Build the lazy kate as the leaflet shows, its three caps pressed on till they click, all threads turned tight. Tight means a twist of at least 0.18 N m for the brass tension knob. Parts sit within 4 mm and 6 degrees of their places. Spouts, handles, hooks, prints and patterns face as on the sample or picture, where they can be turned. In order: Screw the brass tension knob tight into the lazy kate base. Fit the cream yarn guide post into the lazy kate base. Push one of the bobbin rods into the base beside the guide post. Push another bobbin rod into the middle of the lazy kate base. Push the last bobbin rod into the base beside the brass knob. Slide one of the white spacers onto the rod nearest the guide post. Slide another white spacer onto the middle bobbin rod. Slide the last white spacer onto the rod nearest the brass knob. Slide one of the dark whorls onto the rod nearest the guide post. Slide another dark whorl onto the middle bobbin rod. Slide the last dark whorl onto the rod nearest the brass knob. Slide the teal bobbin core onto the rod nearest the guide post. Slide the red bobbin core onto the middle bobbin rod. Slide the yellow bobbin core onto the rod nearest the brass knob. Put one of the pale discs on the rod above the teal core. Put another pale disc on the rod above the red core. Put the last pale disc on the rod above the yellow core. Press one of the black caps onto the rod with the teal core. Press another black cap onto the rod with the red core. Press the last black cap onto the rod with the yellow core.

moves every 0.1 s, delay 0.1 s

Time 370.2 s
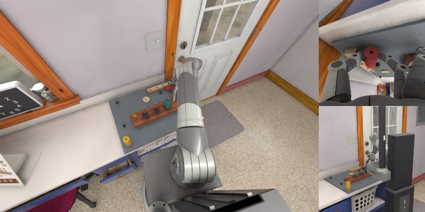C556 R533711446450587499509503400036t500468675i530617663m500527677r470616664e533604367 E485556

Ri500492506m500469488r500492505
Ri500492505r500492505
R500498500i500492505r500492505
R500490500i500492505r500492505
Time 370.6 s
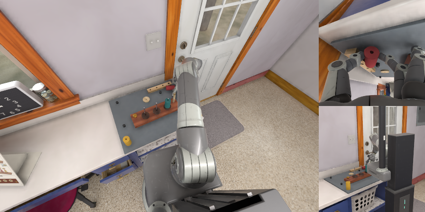C556 R533711446450587499509503400036t500468675i530607670m500527677r470607670e533604367 E485556

R500481499500498499500i500492505r500492505
R500479499501492496500r500493504
R500484499501486493500
R499489499501484492500
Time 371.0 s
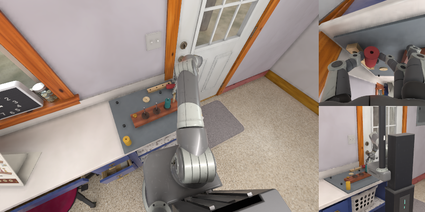C556 R533704446454589496517504402036t500468675i530600674m500527677r470600674e531600366 E485556

R500494498502484492500
R500495497502483492500i500500499r500498501
R500495497503483492500
R500496498504484492500
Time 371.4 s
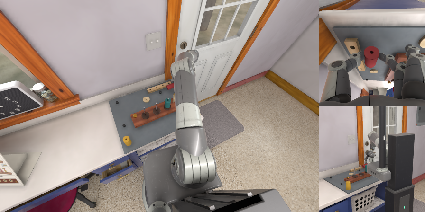C556 R533701444467594488542503409036t500468675i530599675m500527677r470598675e526598366 E485556

R500496497504484493500i500496501
R500496497504484493500
R500495498505484493500
R500496497505484493500
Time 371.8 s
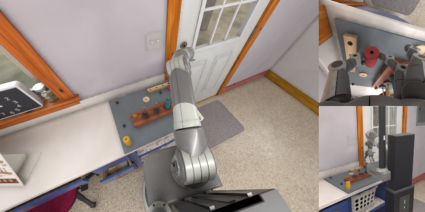C556 R534700443481597488563503423036t500468675i530596675m500527677r470597676e520593364 E485556

R500496497506484493500
R501496496506484494500
R501496496506484495500
R500496497507484495500
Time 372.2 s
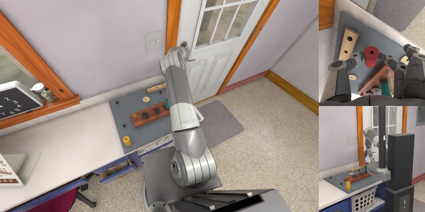C556 R534698442492600494581503442036t500468675i530595676m500527677r470597676e514585360 E485556

R500497497507484495500
R500497496507484496500
R501497496508484496500
R501497496508484497500
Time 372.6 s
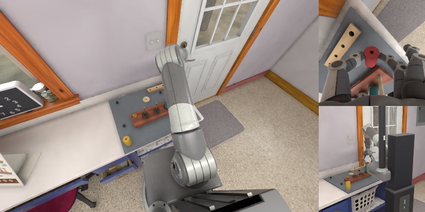C556 R535697441499600505593503464036t500468675i530595676m500527677r470597676e511576356 E485556

R500497496508484498500
R502497496508484498500
R502497496508484498500
R502498496508484499500
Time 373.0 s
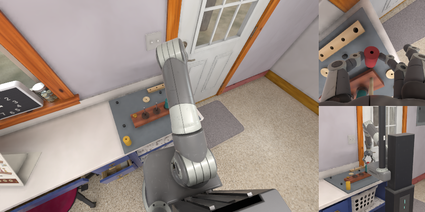C556 R535696439500599517599502489036t500468675i530595676m500527677r470597676e513567351 E485556

R502498497509484500500
R502498497509484501500
R502498496508484501500
R503499496508484501500
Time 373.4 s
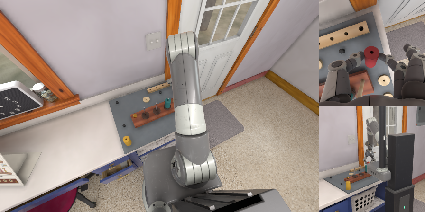C556 R536695438494595529599502515036t500468675i530595676m500527677r470597676e525560348 E485556

R503500496508484502500
R503499496508484503500
R503499497508484504500
R502499498508484505500
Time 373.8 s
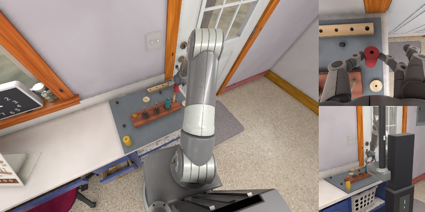C556 R537694437482590539591501542036t500468675i530595676m500527677r470597676e545558345 E485556

R503500497507484505500
R503500497507484505500
R503500497507484506500
R503500497507483507500
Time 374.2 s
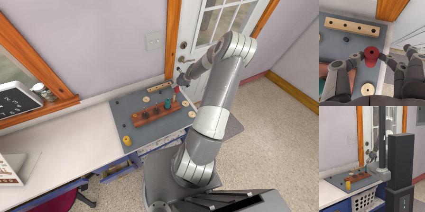C556 R537694436468585542580500560036t500468675i530595676m500527677r470597676e567563341 E485556

R503500498506483507500
R503501498506484507500
R503502498505484507500
R504502497505484508500
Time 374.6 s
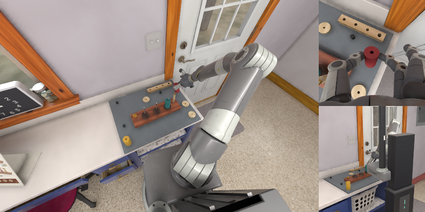C556 R538694435450577539562500579036t500468675i530595676m500527677r470597676e583572338 E485556

R503502498505484508500
R502502498504484508500
R502502498503484508500
R502503498503484509500
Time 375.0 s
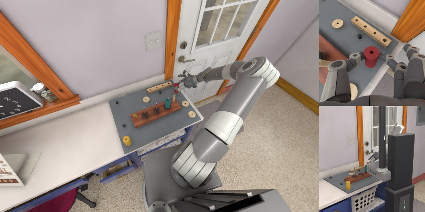C556 R539695434433568530540500592036t500468675i530595676m500527677r470597676e591585339 E485556

R503503499502484509500
R503505499502484508500
R501506499502484508500
R500506499501486508500
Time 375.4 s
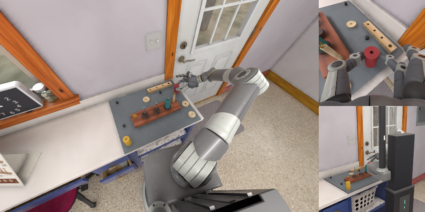C556 R540696433418557511513500599036t500468675i530595676m500527677r470597676e592601344 E485556

R501505499500488506500
R500504499500492504500
R500503500500495503500
hold
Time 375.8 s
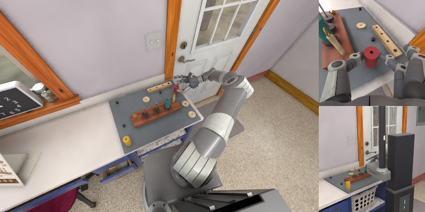C556 R540698432414551501500500600036t500468675i530595676m500527677r470597676e589612349 E485556

hold
hold
hold
hold
R499489499
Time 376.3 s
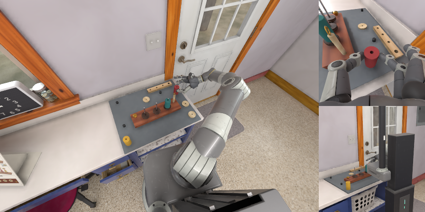C556 R540698432414550499499500600036t500468675i530595676m500527677r470597676e588612349 E485556

R498477497500499500500
R491466490500497500500
R483461481500496500500
R477459475500495500500
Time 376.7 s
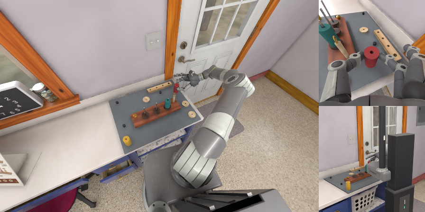C556 R537687429414550497497500600036t500468675i530595676m500527677r470597676e590599345 E485556

R475462471500494500500
R472468468500493500500
R469474465499492501500
R467477464499491501500
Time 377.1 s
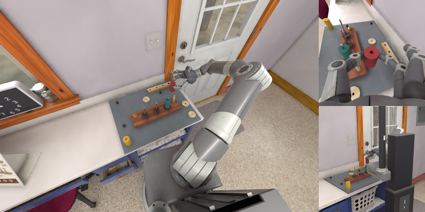C556 R525672416414551490488499599036t500468675i530595676m500527677r470597676e589582339 E485556

R467478463500491500500
R467480463500492500500
R466481462499492501500
R466484462499491501500
